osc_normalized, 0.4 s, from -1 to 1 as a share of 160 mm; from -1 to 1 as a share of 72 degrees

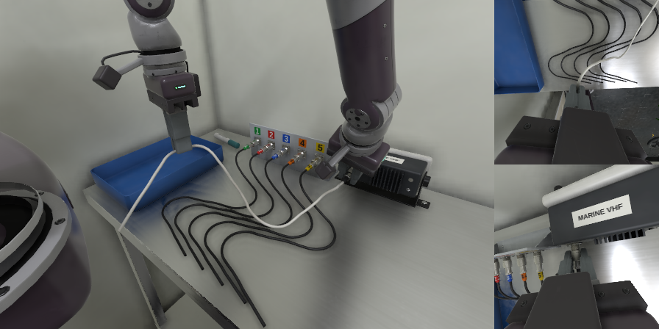R 598 -267 58, 48 17 -86, -8 -97 -23, 17. L 352 -36 182, 1 0 -100, -32 -95 0, 4. Base. Camera 90 -386 373, 68 54 -50, 59 -81 -6

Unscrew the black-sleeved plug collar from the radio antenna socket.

[-0.005, 0.007, -0.001, -0.505, 0.043, -0.004, 1.00, 0.003, 0.003, -0.001, 0.000, 0.000, 0.000, 1.00, 0.000, 0.000, 0.000]
